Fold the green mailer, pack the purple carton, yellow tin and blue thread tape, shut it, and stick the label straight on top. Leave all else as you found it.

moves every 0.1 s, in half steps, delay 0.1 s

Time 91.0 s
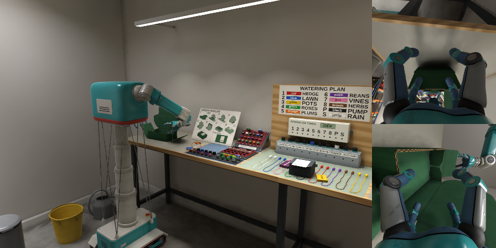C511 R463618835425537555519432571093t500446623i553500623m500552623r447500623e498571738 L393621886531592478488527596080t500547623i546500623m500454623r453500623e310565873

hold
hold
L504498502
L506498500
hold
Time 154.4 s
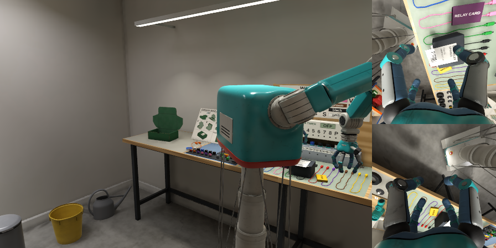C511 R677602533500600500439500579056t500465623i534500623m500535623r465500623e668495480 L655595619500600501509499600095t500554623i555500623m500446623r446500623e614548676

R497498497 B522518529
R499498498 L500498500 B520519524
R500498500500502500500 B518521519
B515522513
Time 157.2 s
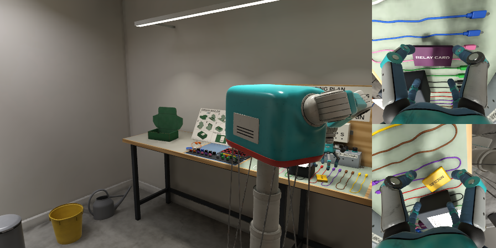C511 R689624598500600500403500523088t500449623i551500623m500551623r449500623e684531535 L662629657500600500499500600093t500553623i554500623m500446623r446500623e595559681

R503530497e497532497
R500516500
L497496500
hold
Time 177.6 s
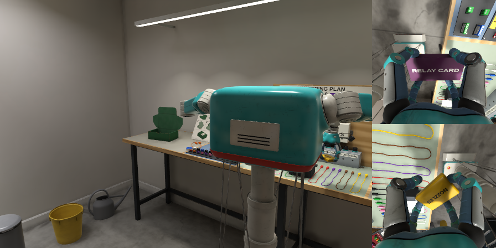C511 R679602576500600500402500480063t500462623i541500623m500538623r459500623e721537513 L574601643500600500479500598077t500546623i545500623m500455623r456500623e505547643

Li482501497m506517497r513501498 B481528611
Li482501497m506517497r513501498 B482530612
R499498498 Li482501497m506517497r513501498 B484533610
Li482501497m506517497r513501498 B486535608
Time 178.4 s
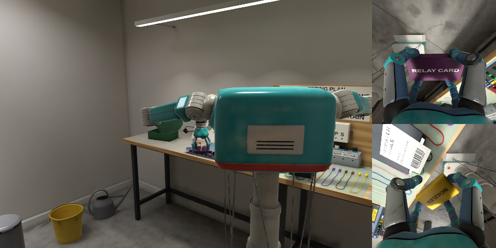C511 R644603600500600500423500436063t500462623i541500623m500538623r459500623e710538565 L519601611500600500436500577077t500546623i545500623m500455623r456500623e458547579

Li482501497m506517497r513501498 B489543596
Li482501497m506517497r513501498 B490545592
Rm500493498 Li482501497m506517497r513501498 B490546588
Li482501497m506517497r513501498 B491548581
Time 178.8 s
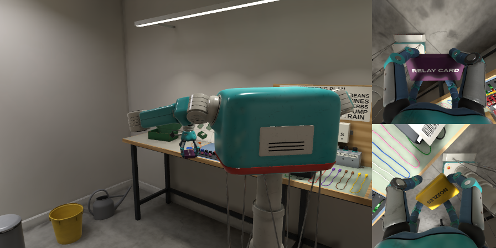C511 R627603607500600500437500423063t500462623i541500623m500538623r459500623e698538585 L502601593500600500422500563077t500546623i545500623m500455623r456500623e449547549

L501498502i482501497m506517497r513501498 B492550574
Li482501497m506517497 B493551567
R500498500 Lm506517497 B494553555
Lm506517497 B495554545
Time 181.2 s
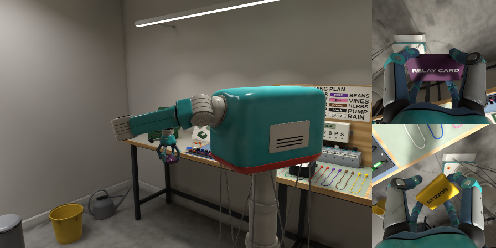C511 R592603627500600500464500407063t500462623i541500623m500538624r459500623e665537629 L478602576500600500407500536077t500546623i545500623m500455623r456500623e441547514

Rm500493498 L502496499t501490499m506517497 B502560480
Lt501490499m506517497 B501560479
Lt501490499m506517497
Lt501490499m506517497 B498560488
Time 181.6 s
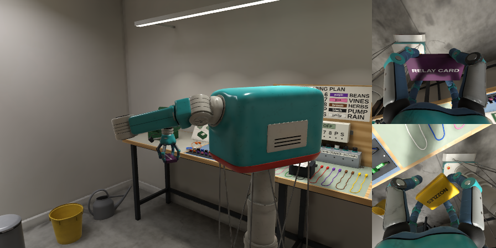C511 R593603628500600500462500407063t500462623i541500623m500538623r459500623e665537631 L477601580500600500407500537077t500546623i545500623m500455623r456500623e440547517

Lm506517497 B500558502
Lm506517497 B506558515
Lm506517497 B514558499
Lm506517497 B519558491
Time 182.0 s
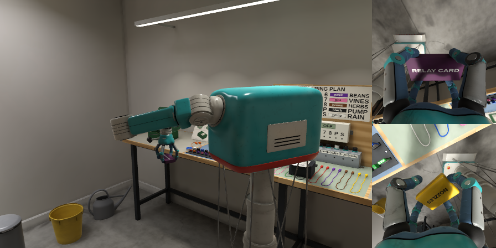C511 R588602630500600500465500406063t500462623i541500623m500538623r459500623e662538634 L474601578500600500406500534077t500546623i545500623m500455623r456500623e439547516

Lm506517497 B523557492
Lm506517497 B528558494
Lm506517497 B533558496
Lm506517497 B538558500
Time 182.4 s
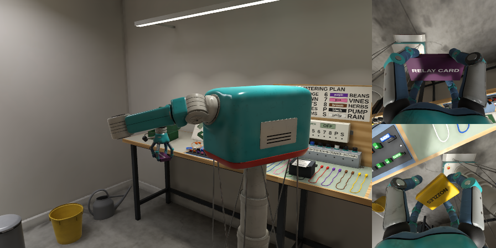C511 R579602643500600500469500405063t500462623i541500623m500538623r459500623e653537648 L467601586500600500405500531077t500546623i545500623m500455623r456500623e435547521

Lm506517497 B542558502
R498498501 Lt501491499m506517497 B547558505
Lt501491499m506517497 B551558506
L499498498m506517497 B554558508
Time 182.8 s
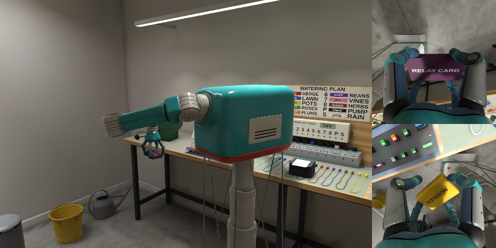C511 R561602662500600500476500403063t500462623i541500623m500538623r459500623e635538671 L454601597500600500403500524077t500546623i545500623m500455623r456500623e427547529

Lm506517497 B557558510
Lm506517497 B561558511
Lm506517497 B565558512
Lm506517497 B567558514
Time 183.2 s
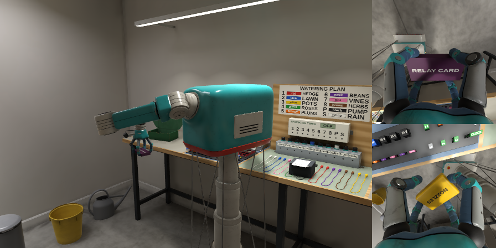C511 R536602684499600500485500401063t500462623i541500623m500538623r459500623e610537699 L436601610500600500401500515077t500546623i545500623m500455623r456500623e415547539

Lt501491499m506517497 B568559516
Lt501491499m506517497 B569559515
Lt501491499m506517497 B571559515
Lt501491499m506517497 B572559516
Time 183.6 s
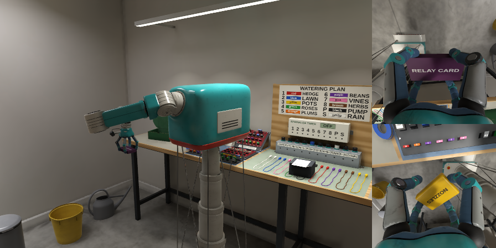C511 R505602708499600500496500400063t500462623i541500623m500538623r459500623e577537731 L413601623500600500400500504077t500546623i545500623m500455623r456500623e401547550

Lt501491499m506517497 B572559518
Lt501491499m506517497 B572560517
Lt501491499m506517497 B571560516
Lt501491499m506518497 B571560515
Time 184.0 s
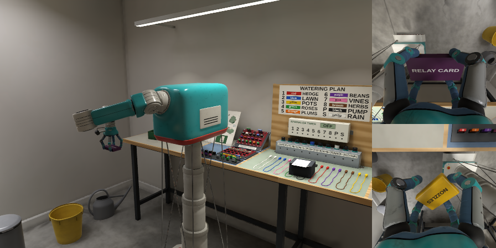C511 R469603729500600500508500400063t500462623i541500623m500538623r459500623e538537760 L388601634500600500400500492077t500546623i545500623m500455623r456500623e384547560

Lt501491499m506518497 B569560514
Lm506517497 B568561514
Lm506517497 B567561513
Rm500493499 Lm506518497 B567561511
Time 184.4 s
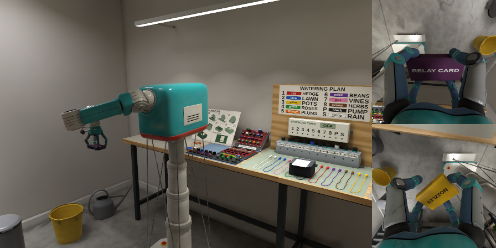C511 R433603744500600500519500402063t500462623i541500623m500538623r459500623e498538783 L363601641500600500402500481077t500546623i545500623m500455623r456500623e367547568

Lm506518497 B565561510
Lm506518497 B564562509
Lm506518497 B561562507
Lm506518497 B559562505
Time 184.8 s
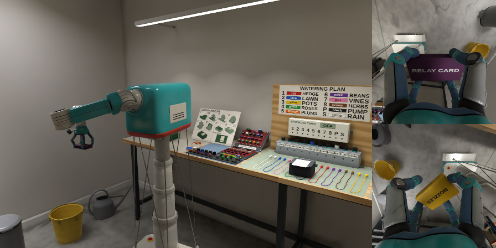C511 R401603755500600500528500404063t500462623i541500623m500538623r459500623e461537800 L341602645500600500404500471077t500546623i545500623m500455623r456500623e352547572

Lm506518497 B556562503
Lm506518497 B552562501
Lm506518497 B548562499
Lm506518497 B543562496
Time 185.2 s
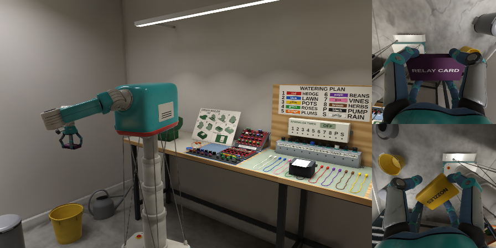C511 R375603761500600500535500406063t500462623i541500623m500538623r459500623e431537810 L324602647500600500407500464077t500546623i545500623m500455623r456500623e340547575

Lm506518497 B538563494
Lm506518497 B532563491
Lm506518497 B527563489
R504496499 Lm506518497 B522563486
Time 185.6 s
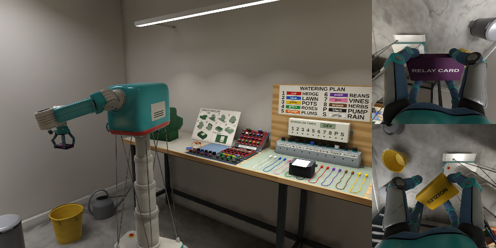C511 R359603764500600500539500408063t500462623i541500623m500538623r459500623e410537816 L313602647500600500408500460077t500546623i545500623m500455623r456500623e331547577

Lm506518497 B516564483
Lm506518497 B510564480
L504496499m506518497 B507564477
Lm506518497 B506563477
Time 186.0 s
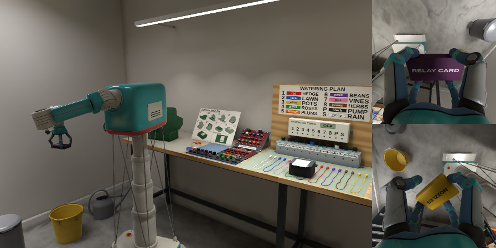C511 R355603766500600500539500408063t500462623i541500623m500538623r459500623e404537818 L308602650500600500408500461077t500546623i545500623m500455623r456500623e327547578

Lm506518497 B508562482
Lm506518497 B511562476
L497500500500502500500m506518497 B514562459
R504498502 Lm506518497 B516561444
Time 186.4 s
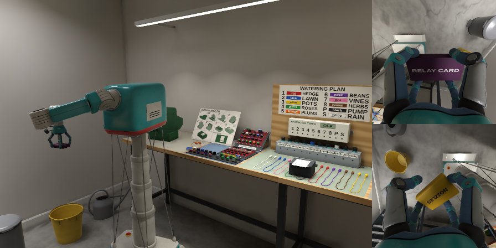C511 R354603767500600500537500407063t500462623i541500623m500538623r459500623e405537819 L305602652500600500407500462077t500546623i545500623m500455623r456500623e323547581

Lm506518497 B517560435
L503496500m506518497 B519558430
Lm506518497 B522556424
L498498504m506518497 B523554417
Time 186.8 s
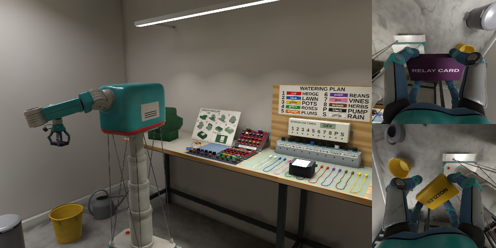C511 R360602775499600500527500404063t500462623i541500623m500538623r459500623e414537821 L298601667500600500404500474077t500546623i545500623m500455623r456500623e308547593

R500498503 Lm506518497 B525553411
R503496500500502500500 Lm506518497 B527550409
Lm506518497 B529547406
Lt501491500m506518497 B530545401
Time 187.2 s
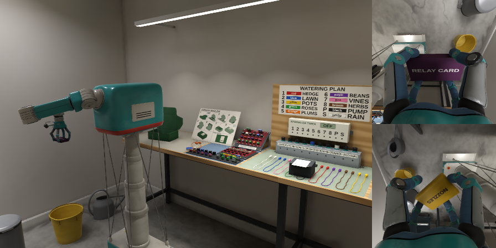C511 R370602788500600500508500400063t500462623i541500623m500538623r459500623e431537823 L289601692500600500400500491077t500546623i545500623m500455623r456500623e287547616

R501498502 Lt501491500m506518497 B531542396
L501498502m506518497 B532539394
Lm506518497 B533536393
Lm506518497 B533533390
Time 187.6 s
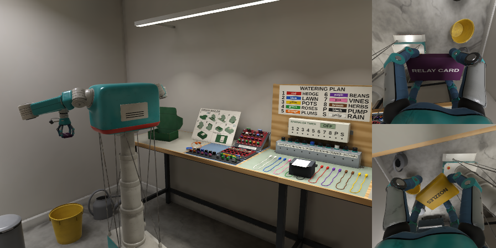C511 R384602800500600500486500401063t500462623i541500623m500538623r459500623e451537821 L284601725500600500401500514077t500546623i545500623m500456623r456500623e266547651

R501500502 Lm506518497 B531530387
R503498500 L502496499m506518497 B530526387
Lm506518497 B529522388
Lm506518497 B529518389
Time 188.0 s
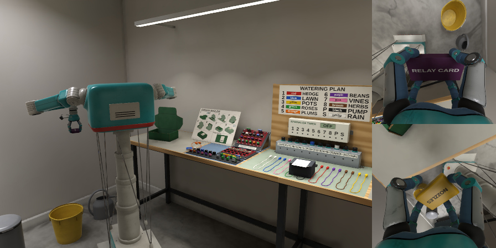C511 R402602812500600500462500408063t500462623i541500623m500538623r459500623e472537815 L287601763500600500407500538077t500546623i545500623m500456623r456500623e250547696

L501498502t501491499m506518497 B528515389
Lt501491499m506518497 B529511390
Lt501491499m506518497 B529507392
Lt501491499m506518497 B529504393
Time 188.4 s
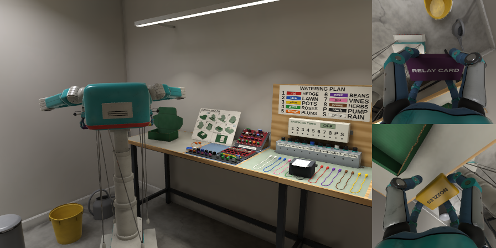C511 R422602817500600500440500420063t500462623i541500623m500538623r459500623e491537803 L298601799500600500420500559077t500546623i545500623m500456623r456500623e247547743

Lt501491499m506518497 B529500394
Lt501491499m506518497 B529497402
Lt501491499m506518497 B528494415
Lt501491499m506518497 B528491428
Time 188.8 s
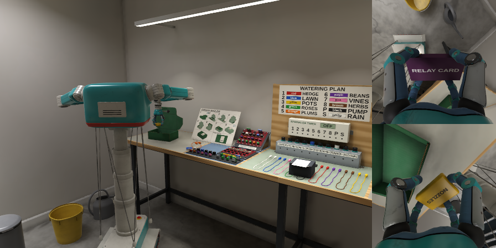C511 R445603816500600500421500439063t500462623i541500623m500538623r459500623e508537784 L321602831500600500439500579077t500546623i545500623m500456623r456500623e256547791

Lt501491499m506518497 B527488442
R501498502 Lt501491499m506518497 B525486458
L499498498t501491499m506518497 B522485470
Lt501491499m506518497 B520483475
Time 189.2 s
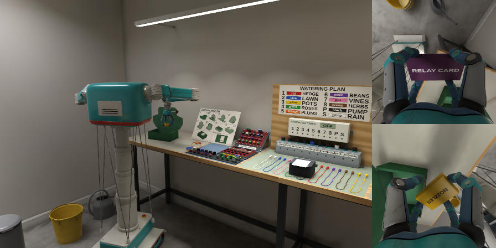C511 R464603811500600500409500459063t500462623i541500623m500538623r459500623e518537764 L347602854500600500458500591077t500546623i545500623m500456623r456500623e275547831

R500498500500498500500 L499496498t501491499m506518497 B517481480
Lt501491499m506518497 B513480484
Lt501491499m506518497 B510479490
Lt501491499m506518497 B508478497
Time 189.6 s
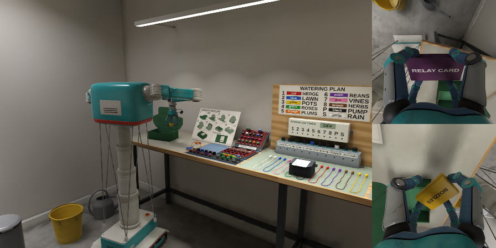C511 R475603809500600500405500469063t500462623i541500623m500538623r459500623e522537755 L363602866500600500470500595077t500546623i545500623m500456623r456500623e290547854

Lt501491499m506518497 B505476503
R499496498 L497498497t501491499m506518497 B502476508
Lt501491499m506518497 B499475509
L497496497t501491499m506518497
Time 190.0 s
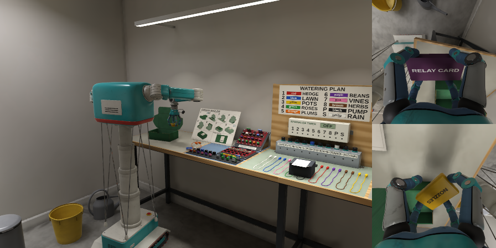C511 R478603810500600500404500472063t500462623i541500623m500538623r459500623e524537753 L368602870500600500473500596077t500546623i545500623m500456623r456500623e296547862

Lt501491499m506518497
Lt501491499m506518497
Lt501491499m506518497
Lt501491499m506518497
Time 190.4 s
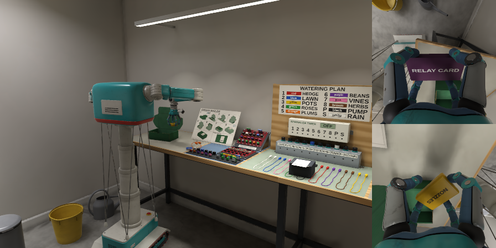C511 R477603811500600500404500471063t500462623i541500623m500538623r459500623e524537756 L366601869500600500471500596077t500546623i545500623m500456623r456500623e294547860

Lt501491499m506518497
Lt501491499m506518497
Lt501491499m506518497
Lt501491499m506518497
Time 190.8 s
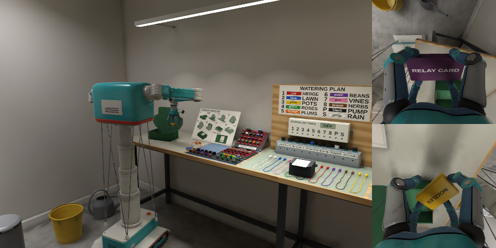C511 R477603811500600500404500471063t500462623i541500623m500538623r459500623e524537756 L366601870500600500471500596077t500546623i545500623m500456623r456500623e294547860

Lt501491499m506518497
L523502493t501491499m506518497 B500500500
L562510483t501491499i482499497m506518497
L592520481t501491499i482499497m506518497
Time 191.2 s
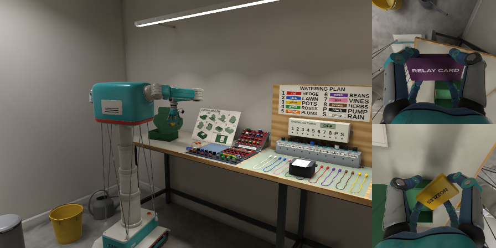C511 R476602813500600501405500470063t500462623i541500623m500538623r459500623e524537757 L369602869500600500470500595077t500546623i545500623m500456623r456500623e296548861

R502498493 L603518475500502500500t501491499i482499497m506518497
L600516469t501491499i482499497m506518497
R499496496 L598518473t501491499i482499497m506518497
L598520479t501491499i482499497m506518497
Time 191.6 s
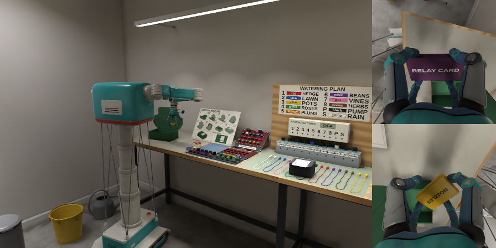C511 R477603811500600500404500470063t500462623i541500623m500538623r459500623e524537756 L392607864500600500472500596077t500546623i545500623m500456623r456500623e317556865

R500498503 L600520478t501491499i482499497m506518497
L597518472t501491499i482499497m506518497
R496496498 L596516473t501491499i482499497m506518497
L595518476t501491499i482499497m506518497r512499499
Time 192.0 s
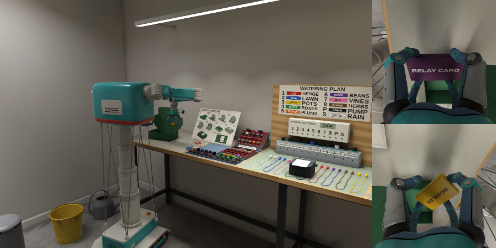C511 R477603811500600500404500471063t500462623i541500623m500538623r459500623e524537755 L414612858500600500472500596077t500546623i545500623m500456623r456500623e339560863

L597520477t501491499i482499497m506518497r512499499
L591518477t501491499i482499497m506518497
L577512479t501491499i482499497m506517497r513499498
L551506485t501491499i482499497m506517497r513499498
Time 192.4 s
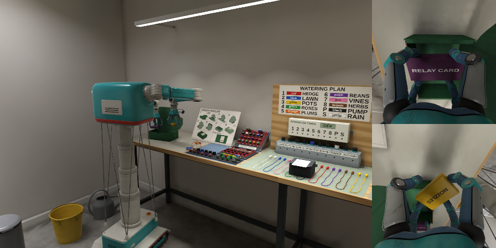C511 R477603811500600500404500471063t500462623i541500623m500538623r459500623e524537756 L434617854500600500472500596077t500546623i545500623m500455623r456500623e360560856

L520502493t501491499i482499497m506517497r513499498
Lt501491499i482499497m506518497r513499498
Lt501491499i482499497m506518497r513499499
L499496498t501491499i482499497m506518497r513499498
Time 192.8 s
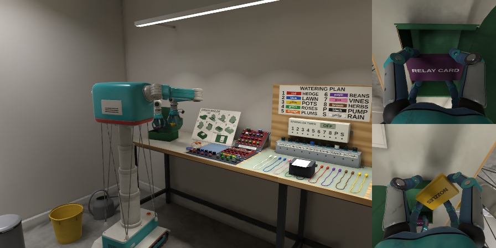C511 R477603811500600500404500471063t500462623i541500623m500538623r459500623e524537756 L439618853500600500472500596077t500546623i545500623m500456623r456500623e367560852

Lt501491499i482499497m506518497r513499498
L494516500t501491499i482499497m506517497r513499498
L489542502t501491499i482499497m506518497r513499498
R499496498 L489560502t501491499i482499497m506518497r512499499
L496564501t501491499i482499497m506518497r512499499
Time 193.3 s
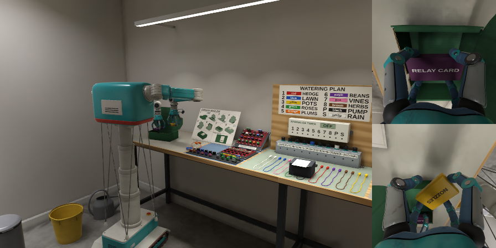C511 R477603811500600500404500471063t500462623i541500623m500538623r459500623e524537756 L438623853500600500472500596077t500546623i545500623m500455623r456500623e366562852

L499562498t501491499i482499497m506517498r513499499
L500554497t501491499i482499497m506517497r513499498
L499542498t501491499i482499497m506517497r513499498
L499528498t501491499i482499497m506518497r513499498
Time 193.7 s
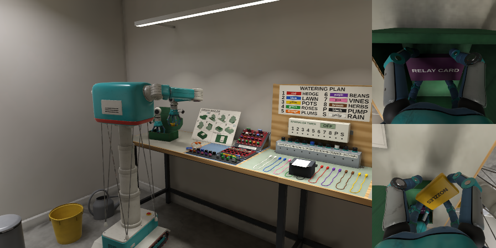C511 R477603811500600500404500471063t500462623i541500623m500538623r459500623e524537756 L437637853500600500473500596077t500546623i545500623m500455623r456500623e367567848

L499516498t501491499i482499497m506518497r513499498
Lt501491499i482499497m506518497r513499498
Lt501491499i482499497m506518497r512499499
Lt501491499i482499497m506517497r512499498
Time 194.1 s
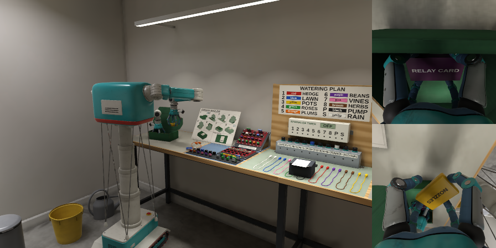C511 R477603811500600500404500471063t500462623i541500623m500538623r459500623e524537756 L437641853500600501473499596077t500546623i545500623m500456623r456500623e368569846

Lt501492499i484499497m503516498r511499499
L499500498t500496500i493500500m502507500r505500500
Lt500501500i500500501m500499500r499500500
R491504511 L499496498t500502500i501500500m500498500r498500500
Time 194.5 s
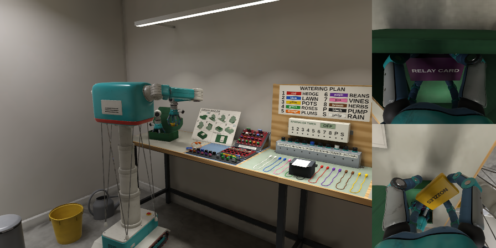C511 R477603811500600500404500471063t500462623i541500623m500538623r459500623e524537756 L437641853500600501473499596078t500547623i545500623m500455623r455500623e368569846

R481512527 L499490498t500503500i502500500m500498500r497500500
R478516535 L497460500t500503500i503500500m500497500r497500500
R476516536 L497424500t500507500i508500500m500492500r491500500
R476516536500502500500 L499404498i508500500m500491500
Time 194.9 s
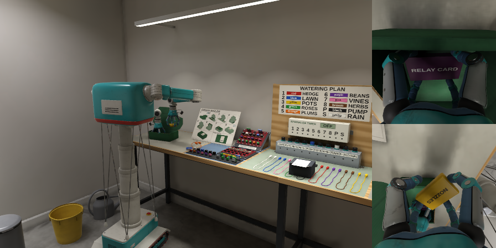C511 R474605816500600500404500471063t500462623i541500623m500538623r459500623e521540761 L437638853500600500472500596085t500550623i549500623m500452623r452500623e367567847

R476516536 L496402498t500503500i505500500m500495500r495500500
R474516538 L466426506i501500500
R474516538502500499500 L419462517
R474516538 L391482523
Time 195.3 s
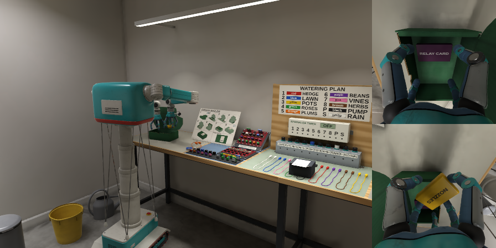C511 R468610825499600500404499472063t500462623i541500623m500538623r459500623e515544770 L435619854500600501472499596097t500555623i555500623m500445623r445500623e362560855

R473514536 L386486521e389510530
R476514534 L388488520
R479516534500502500500 L391488520
R478514532 L389486522
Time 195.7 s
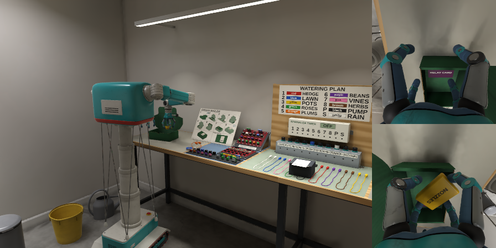C511 R463614833500600500404500471063t500462623i541500623m500538623r459500623e508547777 L410616859501600500472500596096t500555623i555500623m500445623r445500623e338562862

R481510527 L389486522
R484508522 L402488518
R487506516 L422490514
R494502511 L453492509
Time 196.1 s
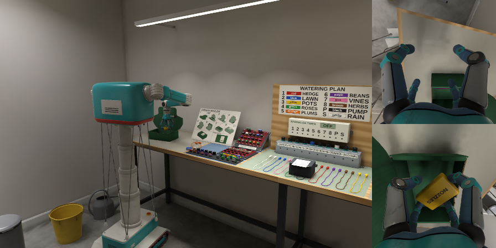C511 R459617840500600499404500472063t500462623i541500623m500538623r459500623e502549783 L387614864500600500472500596096t500555623i555500623m500445623r445500623e314558863

L481496503
hold
R500498497m500493500
hold
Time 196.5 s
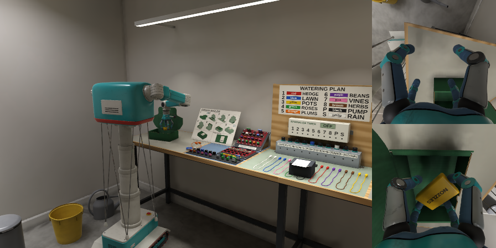C511 R458618841500600499404500472063t500462623i541500623m500538623r459500623e501550784 L381613865500600500472500596096t500555623i555500623m500445623r445500623e308557862

hold
hold
R500534494
R501570492m500492498
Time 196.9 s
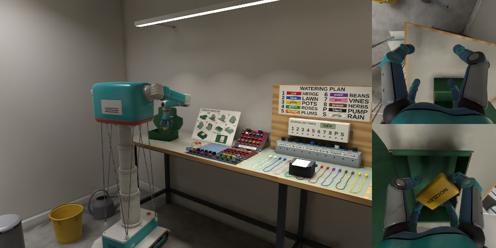C511 R458618841500600499404500472063t500462623i541500623m500538624r459500623e501550784 L381613865500600500472500596096t500555623i555500623m500445623r445500623e308557862

R499582493
R499578498
R500560500
R499536498m500493498
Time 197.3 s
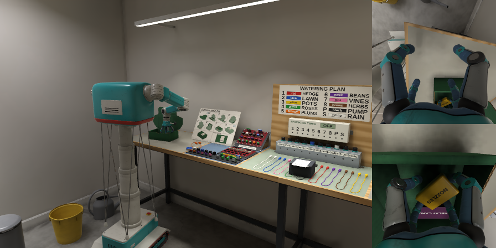C511 R458635840500600499404500472063t500462623i541500623m500538623r459500623e497559783 L381613865500600500472500596096t500555623i555500623m500445623r445500623e308557862

R499516498
hold
hold
hold
